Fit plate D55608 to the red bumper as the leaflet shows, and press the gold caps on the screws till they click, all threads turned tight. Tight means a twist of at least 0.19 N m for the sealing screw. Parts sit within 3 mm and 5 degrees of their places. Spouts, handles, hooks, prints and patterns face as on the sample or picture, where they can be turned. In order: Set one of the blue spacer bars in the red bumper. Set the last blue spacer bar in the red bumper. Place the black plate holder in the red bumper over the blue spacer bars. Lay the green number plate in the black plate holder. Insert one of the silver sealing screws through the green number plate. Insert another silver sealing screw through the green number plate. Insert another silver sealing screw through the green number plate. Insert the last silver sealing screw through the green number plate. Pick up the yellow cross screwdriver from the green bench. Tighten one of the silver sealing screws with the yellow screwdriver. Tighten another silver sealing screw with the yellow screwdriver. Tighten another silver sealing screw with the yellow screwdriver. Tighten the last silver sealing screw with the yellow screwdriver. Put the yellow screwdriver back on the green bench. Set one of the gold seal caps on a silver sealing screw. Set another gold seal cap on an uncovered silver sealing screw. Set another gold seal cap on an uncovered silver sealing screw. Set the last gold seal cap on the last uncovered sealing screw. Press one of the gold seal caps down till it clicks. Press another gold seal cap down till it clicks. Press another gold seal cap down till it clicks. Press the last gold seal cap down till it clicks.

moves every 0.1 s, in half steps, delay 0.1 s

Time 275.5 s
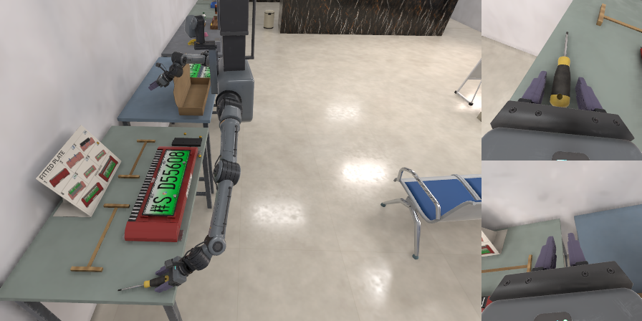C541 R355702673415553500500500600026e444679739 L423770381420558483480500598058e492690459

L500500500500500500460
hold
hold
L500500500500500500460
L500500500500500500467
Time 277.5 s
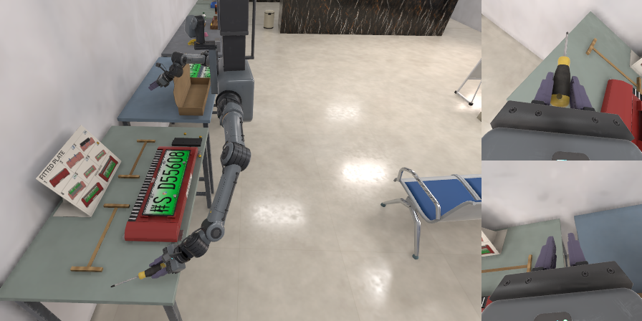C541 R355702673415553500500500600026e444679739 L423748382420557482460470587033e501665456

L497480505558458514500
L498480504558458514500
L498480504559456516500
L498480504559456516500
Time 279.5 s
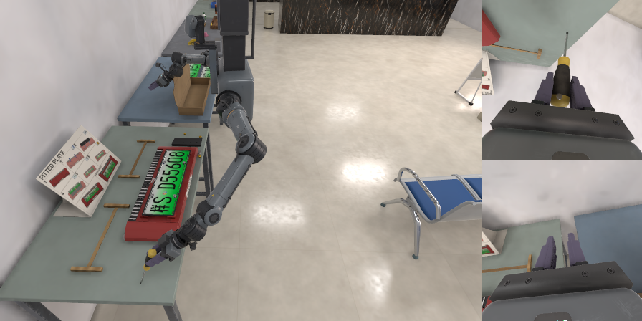C541 R355702673415553500500500600026e444679739 L421734386420555476524493403033e515658459

L524524505512496481500
L529528510511500474500
L527522509508500475500
L523516507507500477500
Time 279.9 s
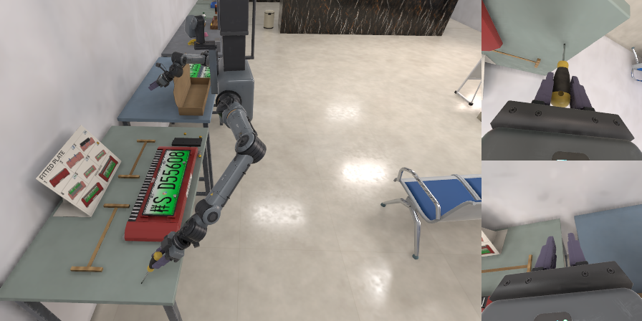C541 R355702673415553500500500600026e444679739 L426740387429567479529500404032e515657459

L518510505505500482508
L510506503503500490500
L504504502
L500502500501500498500
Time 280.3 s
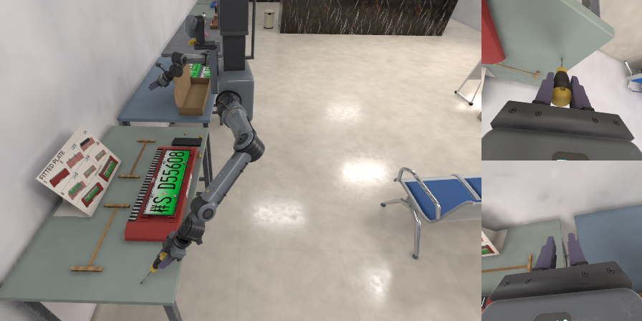C541 R355702673415553500500500600026e444679739 L430743388438576481529500404032e513655458

hold
hold
hold
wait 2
L500496500500500500490
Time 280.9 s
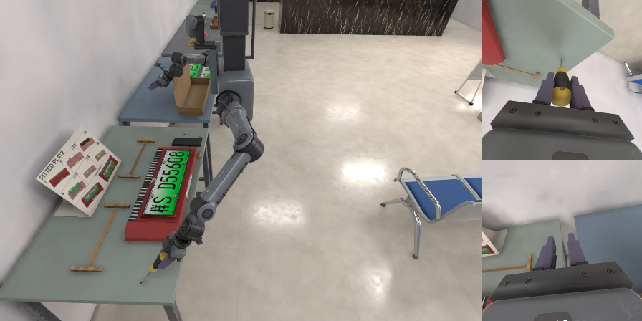C541 R355702673415553500500500600026e444679739 L430743388438576482529500404032e513655458

L500488500
L500480500
L500476500
L500482500
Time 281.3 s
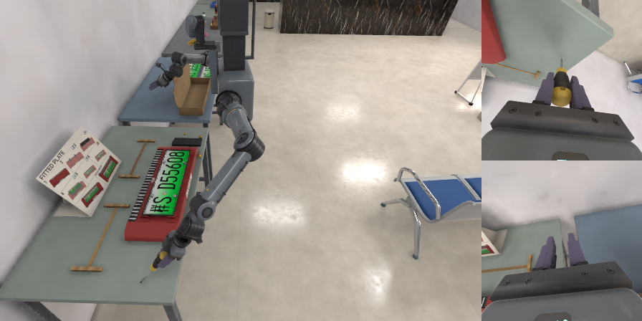C541 R355702673415553500500500600026e444679739 L430741388438577482529500404031e514655459

L500490500
hold
hold
hold
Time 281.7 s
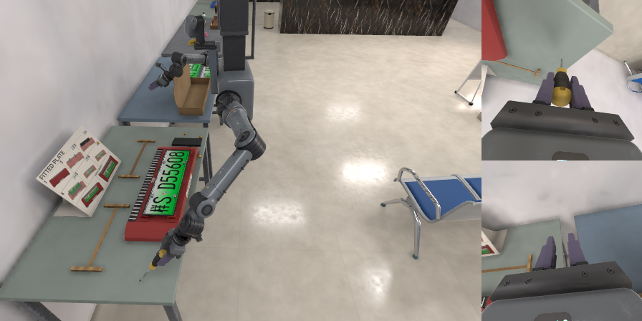C541 R355702673415553500500500600026e444679739 L430738388438577482529500404031e514654459

R500488500
R500476500e490490497 L500498500
R500468500e487482495
R500466500e486478497
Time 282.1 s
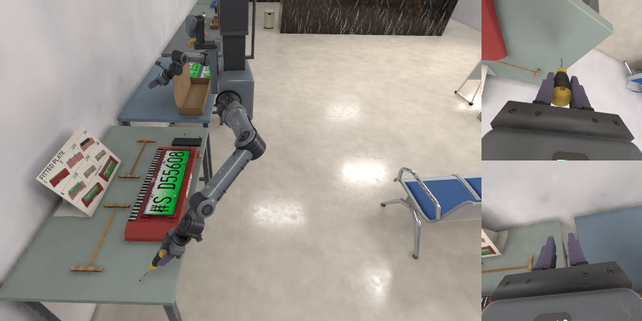C541 R355698673415553500500500600026e443678739 L430738388438577482529500404031e514653459

R500468500e487480495
R499474502e489488495
R500486500e495492497
R500494500
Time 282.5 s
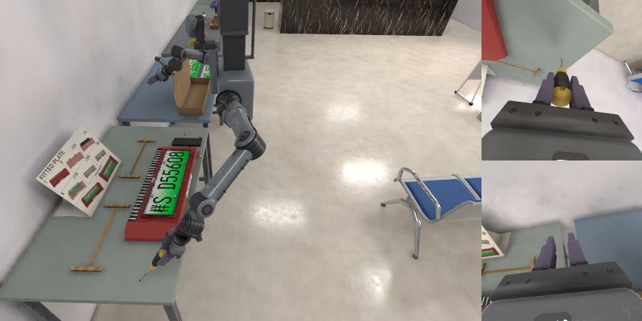C541 R355692673415553500500500600026e440674738 L430738388438577482529500404031e514653459

hold
hold
B500500501
B500500509
B500500524
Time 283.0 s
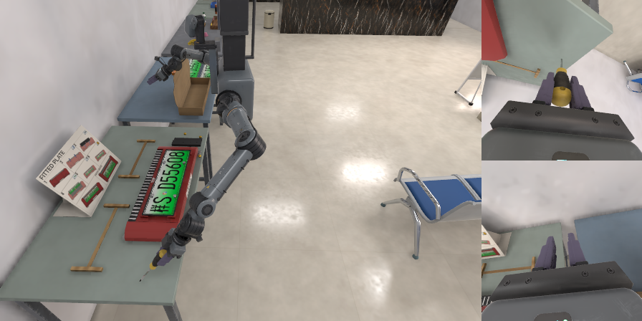C541 R355692672415553500500500600026e440673738 L430738388438577481529500404031e515653459

B500500540
B500500553
B500500562
B500500567
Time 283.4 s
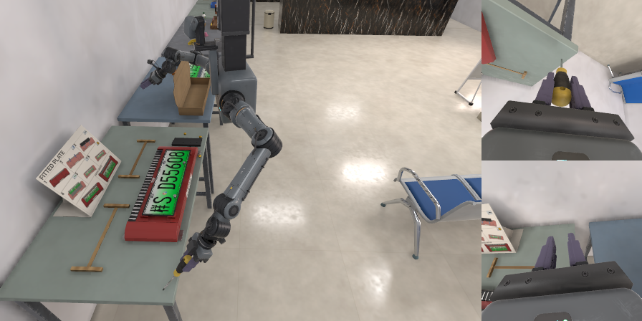C541 R347692653416553488486500599026e425673731 L459738381441577473542500409031e530653462

B500500567
B500500562
B500500552
B500500539
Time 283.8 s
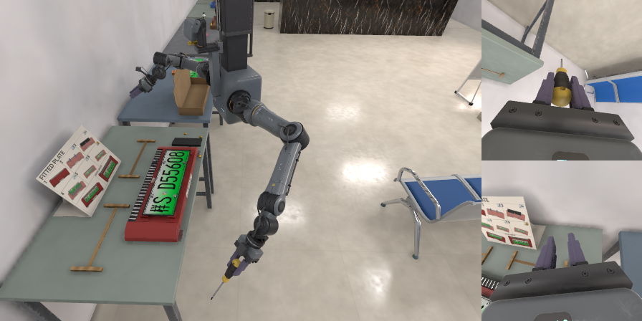C541 R340692623420553472467500594026e401673714 L504738379448577462559500419031e558653472

B500500524
hold
hold
hold
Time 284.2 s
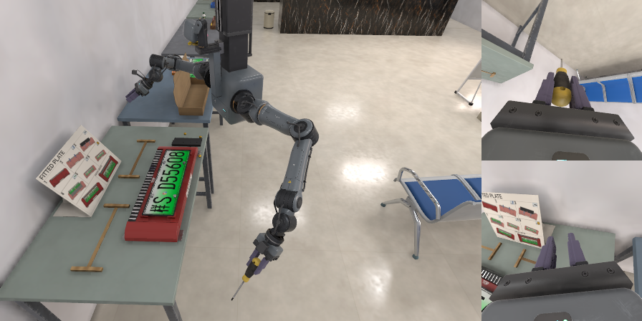C541 R339692613422553467462500592026e392673706 L517738380450576459563500423031e568653478

hold
hold
L498492499501500498500
L496484498
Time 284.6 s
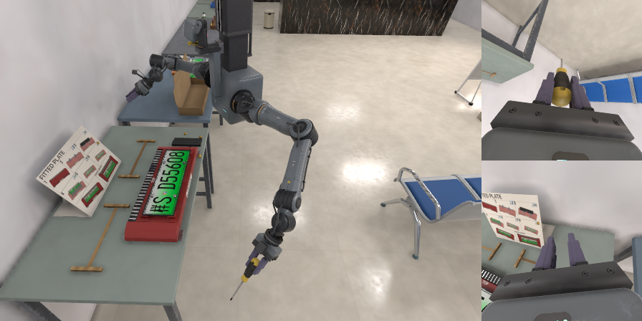C541 R339692614422553467462500592026e392673706 L517738380450577460563500423031e568653477

L496474496504500496500
L493464492505500494500
L489454490506500492500
L488448489509500491500
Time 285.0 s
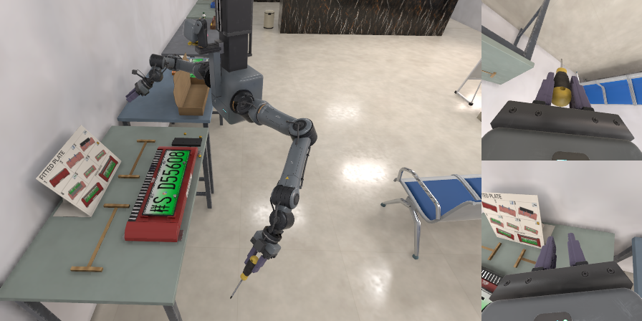C541 R339692614422553467462500592026e392673706 L516731378453580462563500423031e567652477

L488444489510500489500
L487444491508498488500
L482450500507498490500
L477458511509500491500
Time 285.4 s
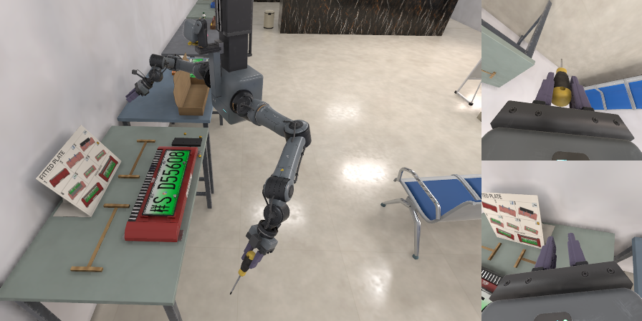C541 R339692614422553467462500592026e392673706 L513719377461586467564500423031e561651473

L470468525508500493500
L461476538506500492500
L453484553505500494500
L448492563507500495500
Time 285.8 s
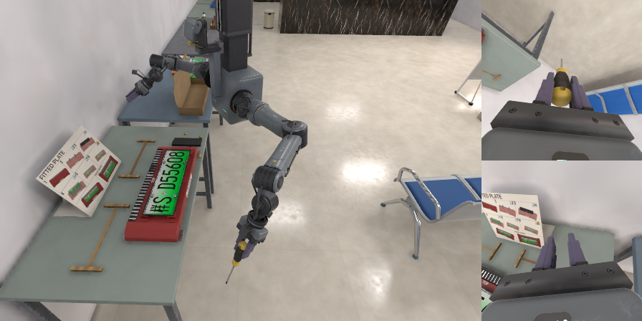C541 R339692614422553467462500592026e392673706 L505713383466590472564500423031e558650471

L446494567507500495500
L446494567505500494500
L444494566505500494500e497488501
L446496567505500494500e492472503
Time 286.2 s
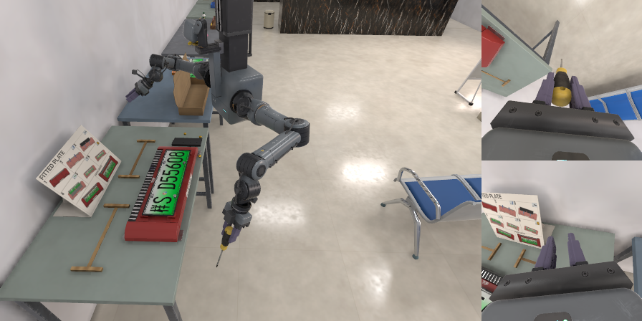C541 R339692614422553467462500592026e392673706 L493712398471593476565500424031e559648472

L446498567505500494500e483470498
L446496567507500495500e479468498
L446496567507500495500e474462498
L444498566507500495500e470464496
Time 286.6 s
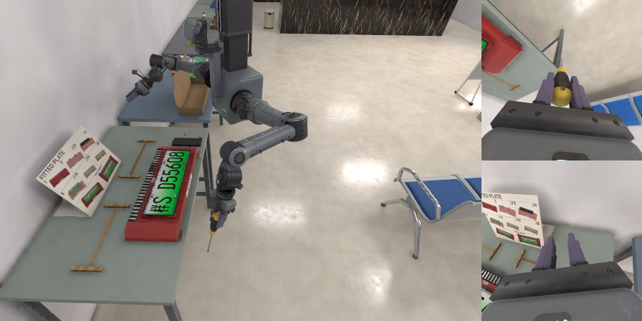C541 R339692614422553467462500592026e392673706 L481711413476595480565500424031e557642472

L444496568505500494500e465470494
L445496569505500494500e463476493
L446498567507500495500e459474493
L445498564507500495500
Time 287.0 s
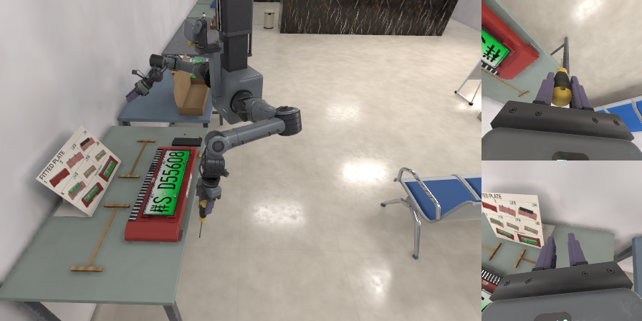C541 R339692614422553467462500592026e392673706 L469710428481597484565500424031e549635471

L444498566505500494500
L446496567505500494500
L446496567507500495500
L444498566507500495500
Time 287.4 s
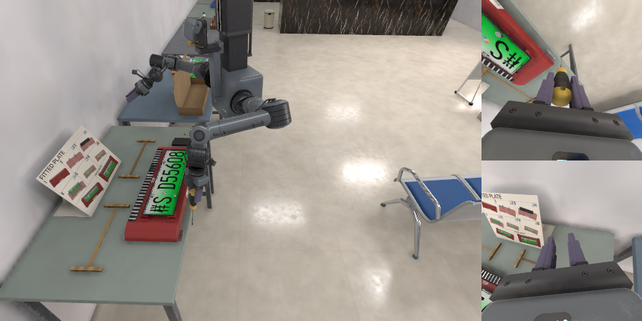C541 R339692614422553468462500592026e392673706 L457710443486598488565500424031e538627471

L444498566505500494500
L444498566505500494500e435476505
L447498565505500494500e435482505
L447500565507500495500
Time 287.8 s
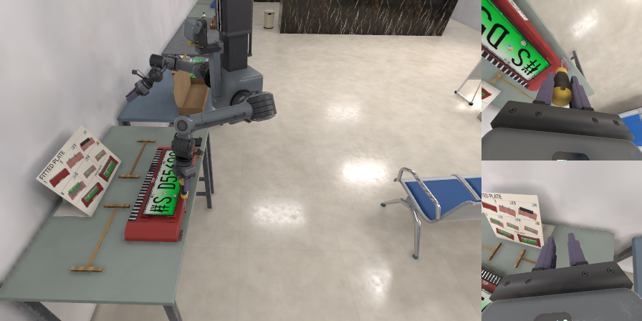C541 R339692614422553468462500592026e392673706 L445710457491599492566500425031e524620472

L444500566507500495500
L444500566506500492500e429496507
L448500563505500494500e434510503
L453502557504500496500e442514500
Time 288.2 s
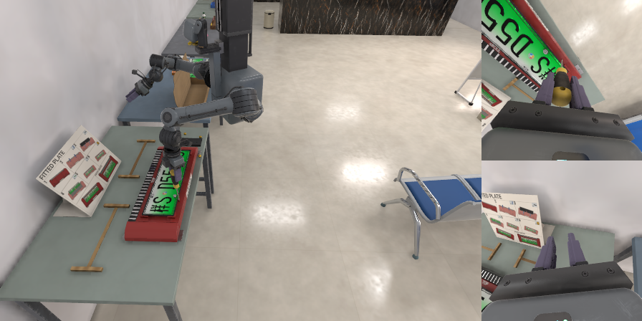C541 R339692614422553468462500592026e392673706 L433710472497600497566500425031e508617474

L463502546504500496500e452510503
L472504533
L481506520503500499500
L492504507
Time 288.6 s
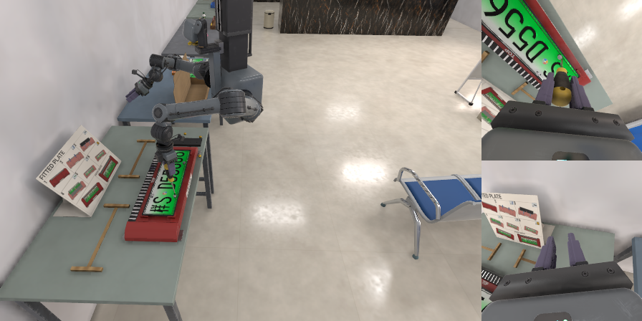C541 R339692614422553467462500592026e392673706 L425711481499600499566500425031e497619475

L499502502
hold
hold
hold
hold
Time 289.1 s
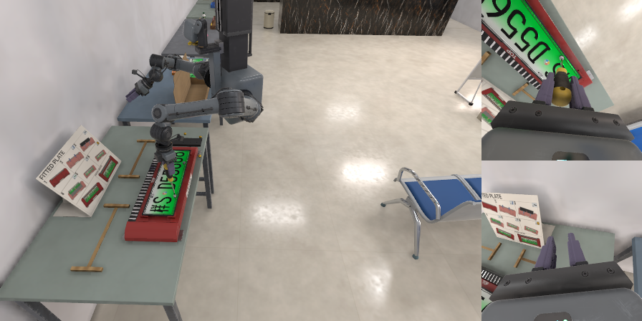C541 R339692614422553467462500592026e392673706 L425711482499600500566500425031e496619475

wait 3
L497502501499500497500
L497504501
L497506501
L500506500500508500500
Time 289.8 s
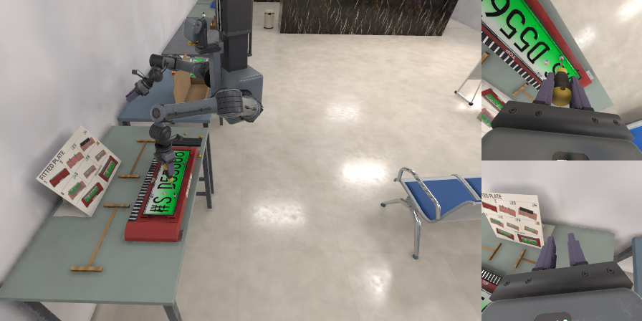C541 R339692614422553467462500592026e392673706 L424712482501600500566499425031e495619475

L501506498500548500500
L501506498502590501500e501504498
L501504498500610500500e502506496
L501502498500614500500
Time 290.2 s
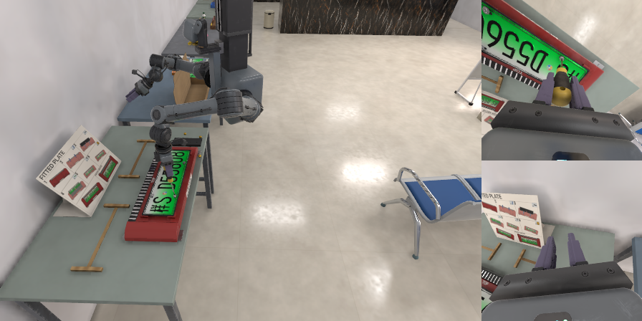C541 R339692614422553467462500592026e392673706 L424713482500600501525500403031e495619475

L501500498500614500500e498500499
L500500500500614500500
L500502500500614500500e499498502
L500502500500614500500e498504499
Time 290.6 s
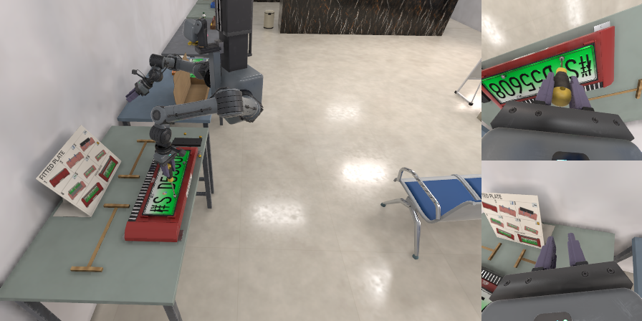C541 R339692614422553467462500592026e392673706 L424713482501600500442501418031e495619475

L500502500500612500500
L500504500500614500500e498504499
L500504500500614500500
L498504499500614500500e499504497
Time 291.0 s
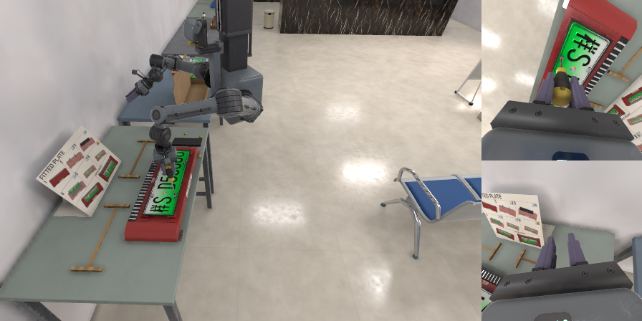C541 R339692614422553467462500592026e392673706 L424713482501600500400501491031e494619476

L500504500500614500500e498506495
L500504500500614500500
L500504500500614500500e501504498
L500504500500614500500
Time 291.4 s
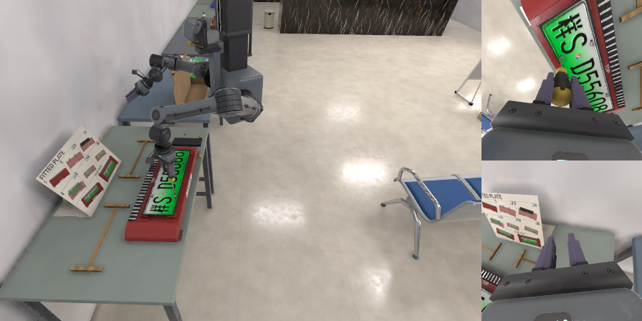C541 R339692614422553467462500592026e392673706 L424713482501600500429501570031e494619476

L500504500500614500500e501502498
L500504500500614500500e500506496
L500504500500614500500
L502504501500614500500e502504496
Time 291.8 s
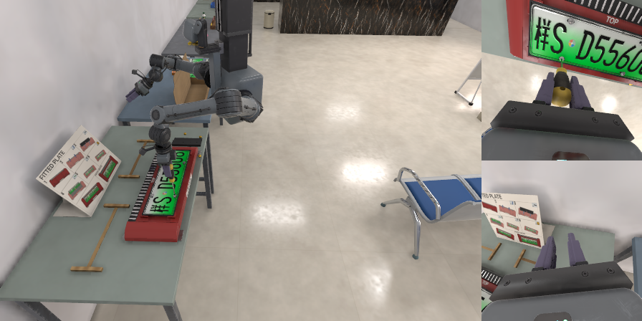C541 R339692614422553467462500592026e392673706 L424713482501600500507500600031e494619476

L502504501500614500500
L502504501500614500500e502504496
L502504501500614500500e500506496
L503504499500614500500
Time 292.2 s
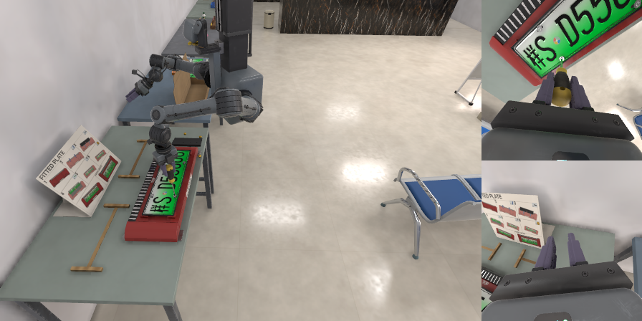C541 R339692614422553467462500592026e392673706 L424713482501600500581500559031e494619476

L503504499500614500500
L502504501500606500500e496486512
L500504500500566500500
L500504500500524500500
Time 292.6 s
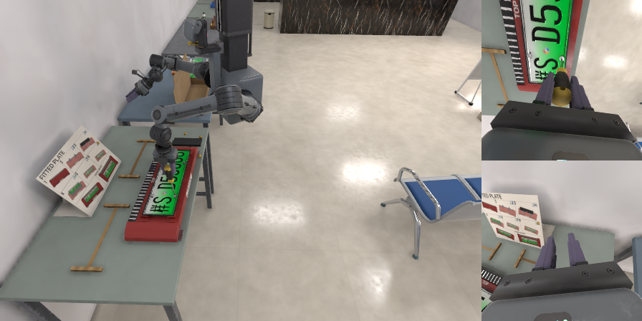C541 R339692614422553467462500592026e392673706 L424714482500600500599500484031e494617477

hold
hold
L500496500
L500490500500492500500
L500490500500450500500
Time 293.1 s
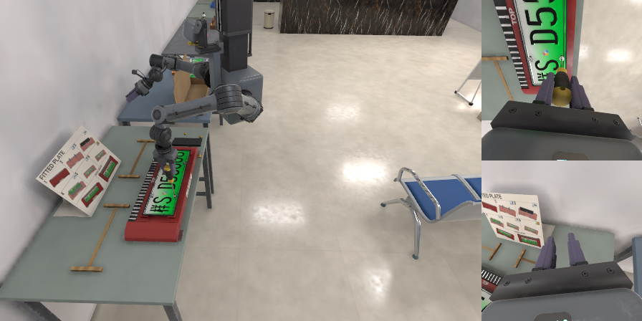C541 R339692614422553467462500592026e392673706 L424713482500600500598500479031e494616478

L498496499500406500500
L498500499500386500500e499522484
L498498499498382499500
L498500499498382499500
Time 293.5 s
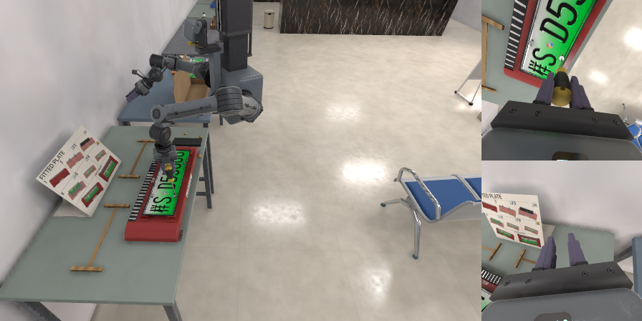C541 R339691614422553467462500592026e392673706 L424712482500600500593500537031e495619476

L500500500500384500500e502520487
L501500498500384500500
L501498498498382499500
L498500499498382499500e500500500
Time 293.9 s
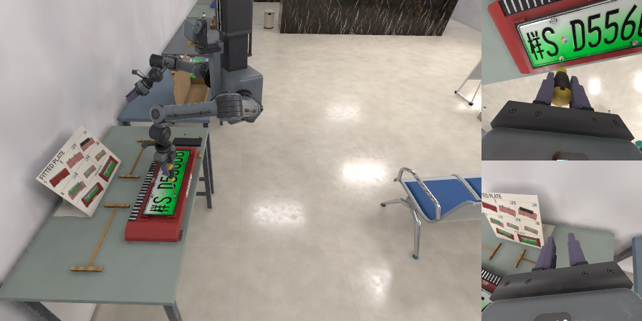C541 R339692614422553467462500592026e392673706 L424712482501600500530499596031e495622473

L498500499499384502500
L501500498499384502500e503498499
L503500499500382500500
L500498500500382500500
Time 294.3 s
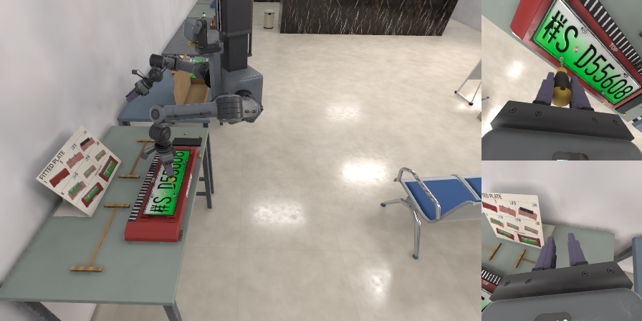C541 R339692614422553467462500592026e392673706 L424712482500600500444500583031e495623473

L500500500498382499500e500496504
L503500499498382499500
L502498501500382500500
L500500500500382500500e500498500
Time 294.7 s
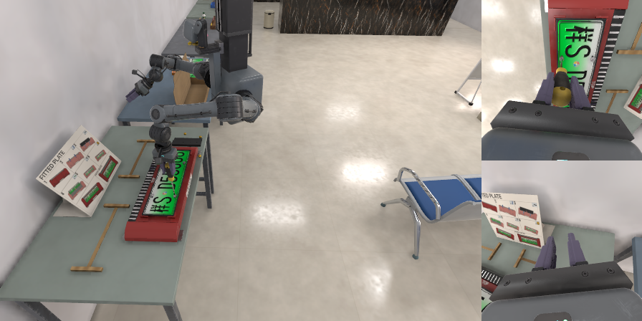C541 R339692614422553467462500592026e392673706 L424712482501600499400501508031e495623473

L500500500500382500500
L500498500500384500500e501494503
L502500501500384500500
L501500503500382500500
